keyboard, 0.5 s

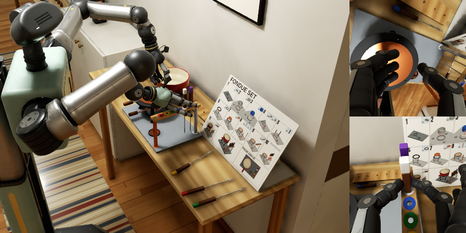R 25 922 1391, 80 45 41, 46 -1 -89, 11, tips 0 -16 144, 23 87 140, 0 13 146, -23 87 140. L -66 945 1593, 26 95 -18, 68 -32 -66, 31, tips 0 26 145, 23 -23 147, 0 -23 147, -23 -24 147. Base. Camera 1135, 0 59 81, 100 1 0

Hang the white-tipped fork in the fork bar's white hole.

R> z8 thumb 0 -5 0 middle 0 4 0 L> d31 f21 w7 k12 q55 j12 x13 thumb 0 -5 0 ring 0 6 -1
